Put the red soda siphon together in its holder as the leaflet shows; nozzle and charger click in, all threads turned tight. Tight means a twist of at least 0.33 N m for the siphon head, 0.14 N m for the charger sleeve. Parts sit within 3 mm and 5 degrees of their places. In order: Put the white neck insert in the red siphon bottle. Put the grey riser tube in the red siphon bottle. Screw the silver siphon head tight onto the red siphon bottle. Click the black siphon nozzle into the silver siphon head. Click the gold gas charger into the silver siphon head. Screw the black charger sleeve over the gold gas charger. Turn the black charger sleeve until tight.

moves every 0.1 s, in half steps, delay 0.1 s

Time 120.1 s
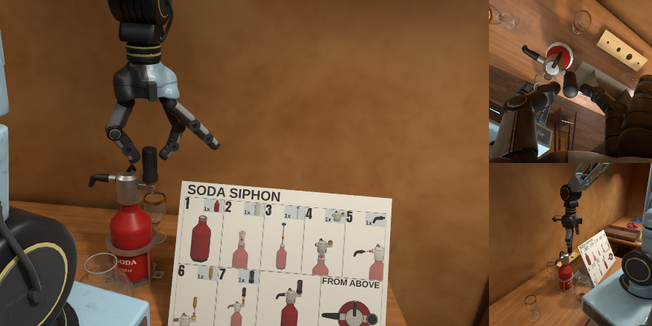C525 R458578423501600501588498548036t500469676i530621660m500529678r470625657e440441329

R500500500502418499500i500504497
R500500500502418499500i500505496
R500500500499418498500i500504497
R500500500499420498500i500501499
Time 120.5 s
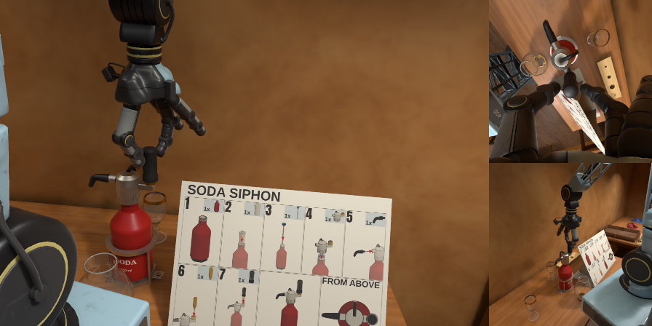C525 R458578423500600502545498589036t500469676i530624658m500529678r470625657e440441329

R500500500500420500500
R502498499500418500500
R503500500500418500500
R500500500502418499500
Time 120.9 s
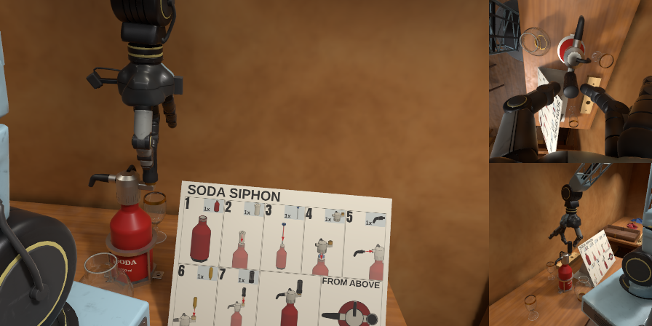C525 R458578423499600502486498599036t500469676i530625657m500529678r470625657e440441329

R500500500500420497500
R500500500500420497500
R501500502500418500500
R500500500500418500500
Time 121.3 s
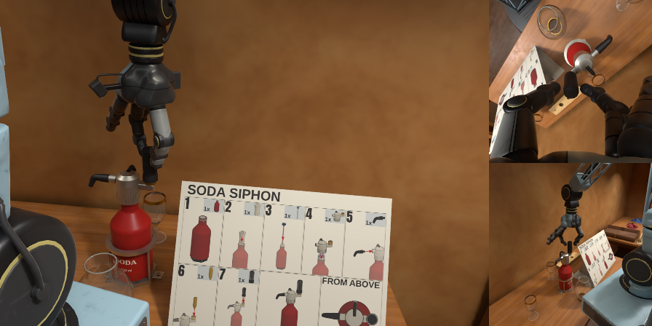C525 R458578423499600502433498574036t500469676i530625657m500529678r470625657e441441329

R500500500499418498500
R500500500499418498500
R500500500500420500500
R500500500502422499500t500501500m500498500
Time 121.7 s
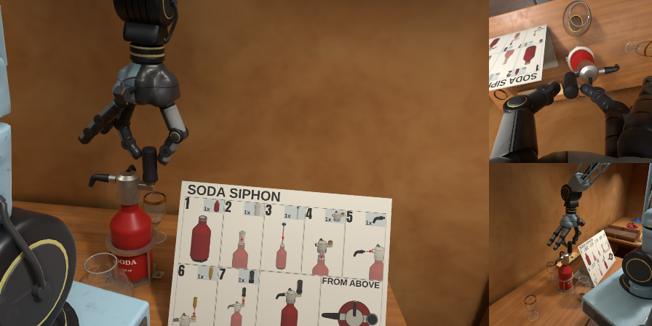C525 R458578423498600500401498515036t500469676i530625657m500529678r470625657e441441330

R500500500502432499500t500504500m500494500
R500500500500448500500
R502500499500472500500t500504501m500494500
R500500500500490500500t500504501m500494500
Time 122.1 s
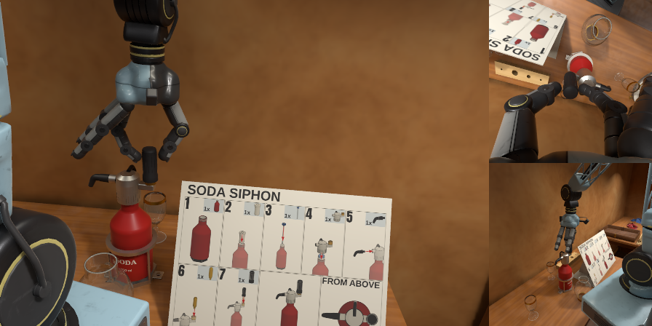C525 R458578423498600500404498473029t500472676i530625657m500524678r470625657e441441330

Rt500505500m500499499
Rt500506500
R503500500500504500500t500510496i500497503m500483494r500497502
R500500500500520500500t500519492i500493506m500467486r500494505
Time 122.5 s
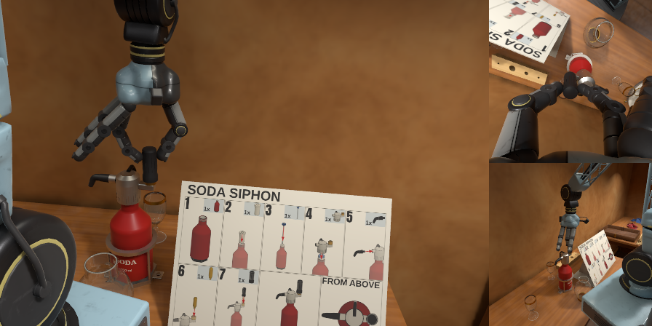C525 R458578423498600500405498468025t500476676i530625657m500524678r470625657e441441331

R500500500500540500500t500527487i500493506m500455476r500493506
R500498500500562500500i500492506m500457477r500492506
R500498500500574500500i500492506r500492506
R500498500500580500500i500492506r500492506
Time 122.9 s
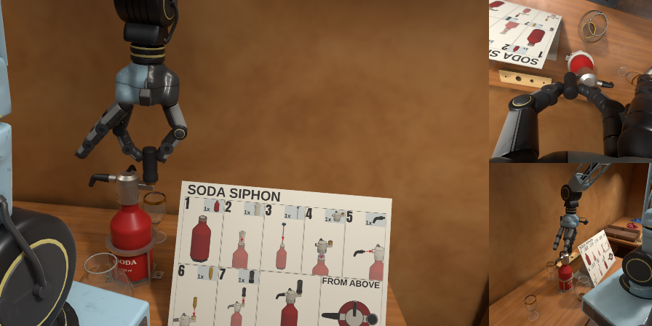C525 R458578423498600500400498495020t500477676i530618663m500521678r470618663e441441330

R500498500500582500500i500492505r500492505
R500498500501582502500i500492505r500492505
R500498500501580502500i500492505r500492505
R500498500500580500500i500492505r500492505
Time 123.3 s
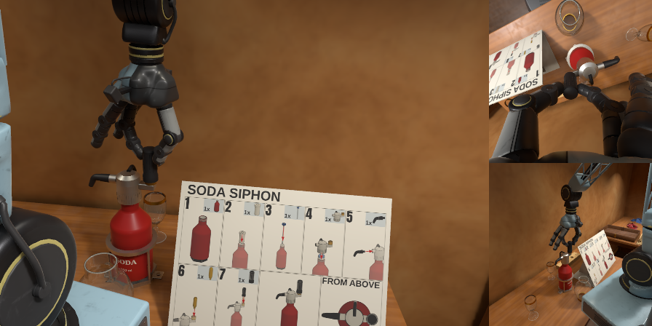C525 R458578423499600501415498552020t500477675i530608670m500521678r470608670e441441330

R501498502500580500500i500493504r500492505
R501498502500580500500
R502498499500580500500
R500498500501582502500i500498501r500499500
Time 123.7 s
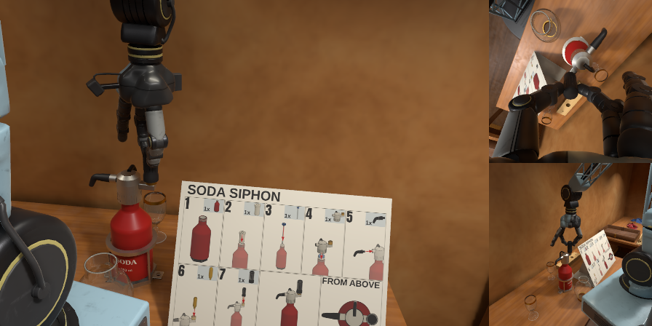C525 R458578423500600502465499594020t500477675i530599675m500521678r470599675e441441329

R500498500501582502500
R500498500500580500500
R500498500500580500500i500498500r500498501
R500498500501582502500
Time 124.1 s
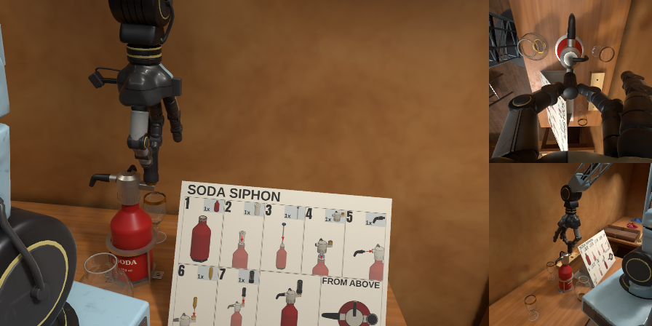C525 R458578423501600501524498597020t500477675i530598675m500521678r470598675e440441329

R502498499501582502500
R503498500500580500500i500498501r500498500
R501498502500580500500
R500498500500580500500
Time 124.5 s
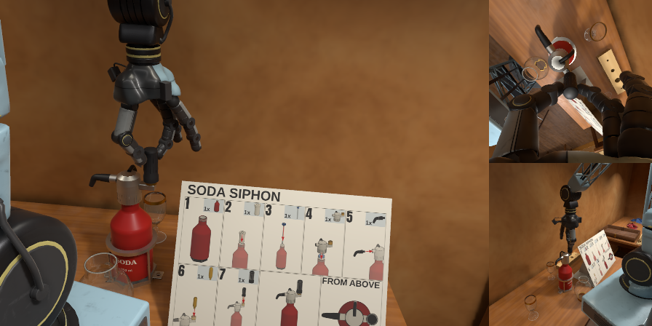C525 R458578423502600501569498572020t500477675i530596675m500521678r470595676e440441330

R500498500500582500500
R500498500500582500500
R500498500501580502500
R502498499501580502500
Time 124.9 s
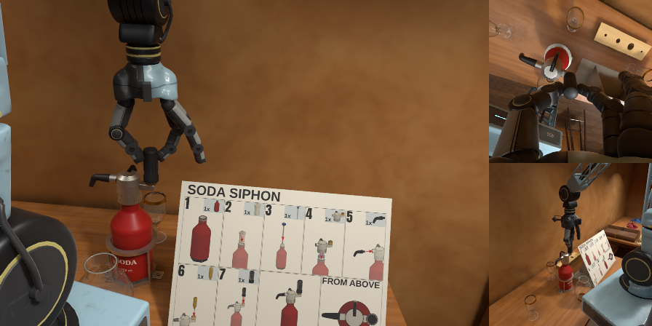C525 R458578423503600499598498520020t500477675i530595676m500521678r470594676e441441331

R502498499500578500500
R502498499500568500500
R500498500500554500500
R502498499500540500500
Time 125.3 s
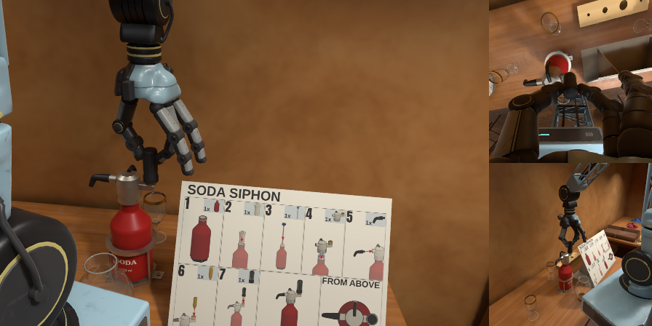C525 R458578423502600499594498465020t500477675i530594676m500521678r470594676e441441331

R500498500500532500500
R500498500500528500500
R502498499500526500500
R502498499500526500500
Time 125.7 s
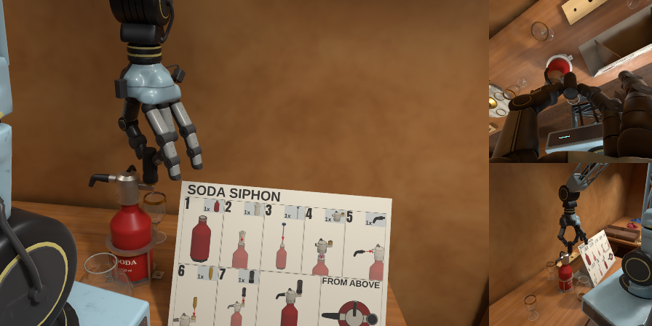C525 R458578423502600498582497442020t500477675i530594676m500521678r470594676e441441332

R502498499500526500500
R500498500500520500500
R500498500500514500500
R502498499500510500500
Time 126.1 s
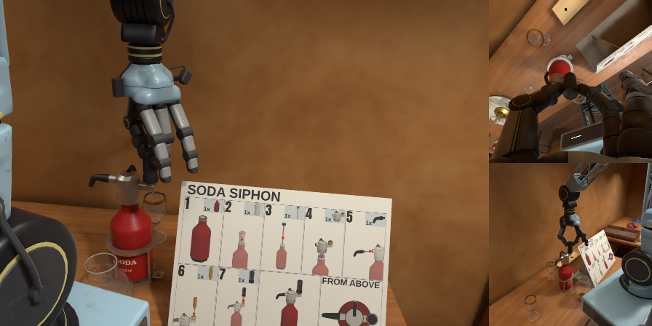C525 R458578423502600498571497429020t500477675i530594676m500521678r470594676e441441332

R502498499500510500500
R500500500500500500500
hold
hold
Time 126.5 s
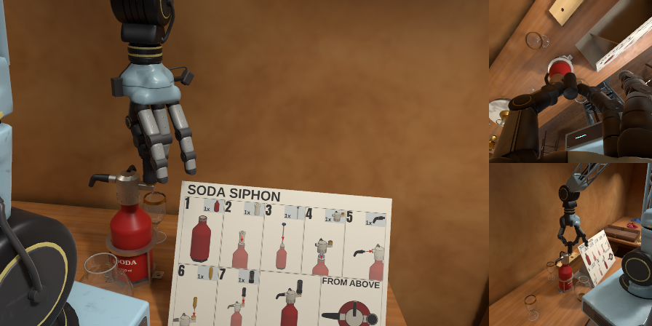C525 R458578423502600498568497427020t500477675i530594676m500521678r470594676e441441332

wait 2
R502498499t500524489m500462481
Rt500511496m500482493
Rt500499500m500499500
R500498500m500501500
R500496500
R500494500t500500499
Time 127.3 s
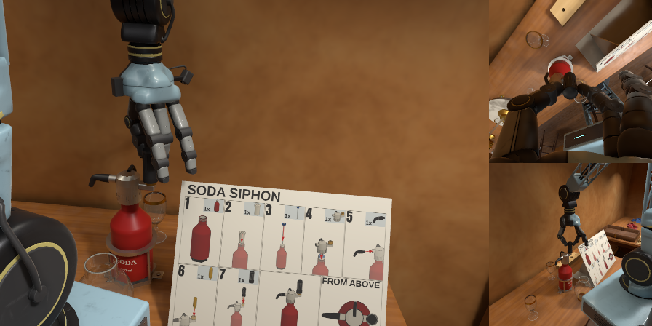C525 R458578423502600498568497427025t500474676i530594676m500523678r470594676e441441332

R500484500t500499500i500502499m500501500r500502499
R500470500t500495500i500507497m500506500r500507497
R500446500t500491500i500517491m500510500r500518490
R502424499i500517490m500508500r500520488
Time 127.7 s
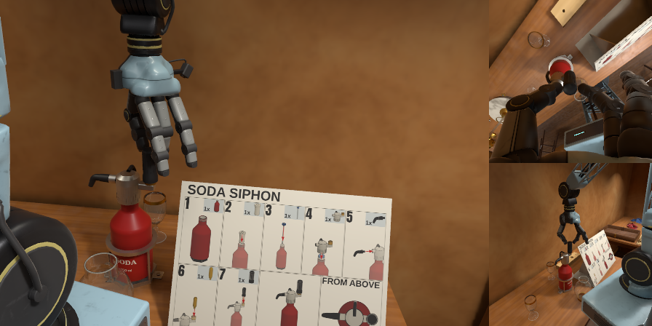C525 R458574423502600498568497427031t500472676i530599675m500526678r470598674e440441330

R500414497t500496500i500516489m500504500r500519487
R500416500i500515489r500514490
R500436500i500512491r500509493
R500460500r500505496
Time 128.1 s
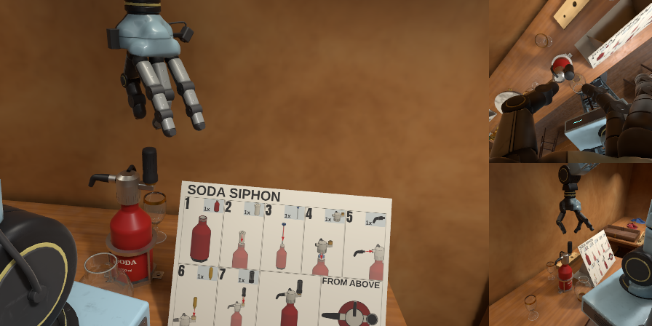C525 R458556423502600498568497427042t500466676i530620661m500532678r470621660e437441321

R500482500
Ri500501499r500502499
hold
hold
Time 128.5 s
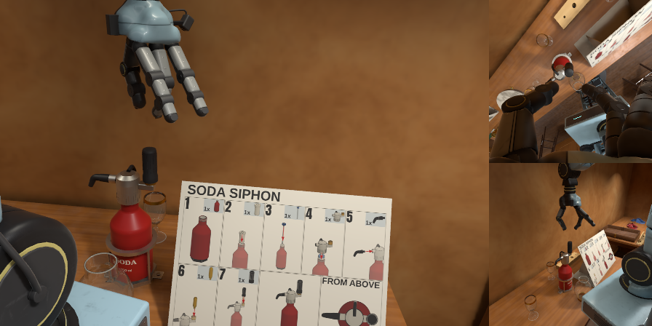C525 R458553423502600498568497427042t500466676i530624658m500532678r470625657e437441319

hold
Ri500502498
hold
hold
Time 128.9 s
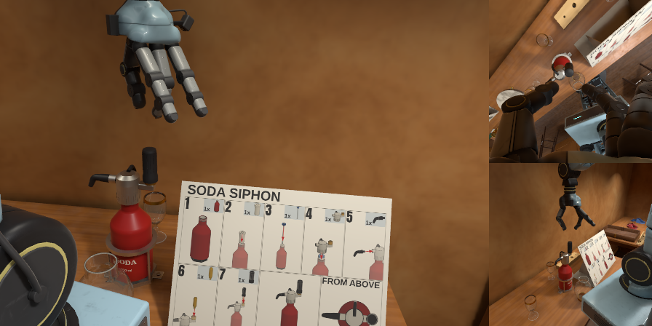C525 R458553423502600498568497427042t500466676i530623659m500532678r470625657e437441319

hold
hold
hold
hold
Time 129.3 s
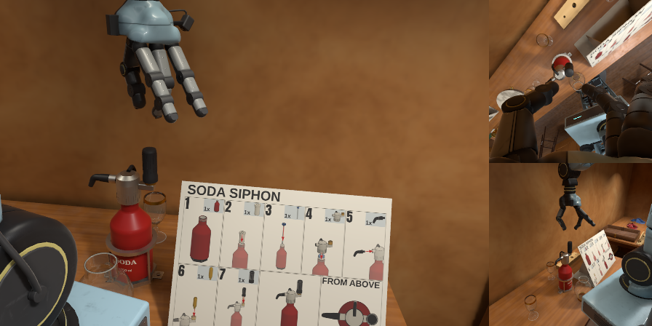C525 R458553423502600498568497427042t500466676i530623659m500532678r470625657e437441319

done
